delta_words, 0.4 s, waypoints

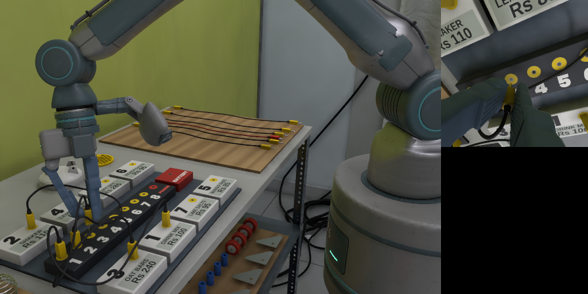R -221 353 604, 11 97 -23, 89 0 45, 11. Base. Camera 1283, 0 36 93, 100 0 0

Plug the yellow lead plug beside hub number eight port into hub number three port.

R down 15 away 1 tipaway 0 close 11 B500500500
